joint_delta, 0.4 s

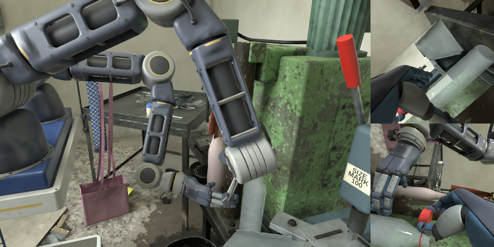R joints 15 59 -13 100 -97 -73 -24, 714 -173 719, 59 31 -74, -27 95 18, 13, tips 13 22 105, 12 59 105, 5 37 53, -8 36 47. L joints -2 89 32 108 -14 -85 -120, 694 -132 621, 96 19 -20, -19 98 2, 81, tips 13 11 103, 18 -89 104, 3 -89 106, -10 -90 102. Torso joints 428. Camera 411 -675 1066, 28 89 -35, 96 -29 1

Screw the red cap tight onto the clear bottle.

R457505471372344449519487t500523492i504477492m500500501r500500500 L448522531426555498482500t500500500i500500500m500500500r500500500
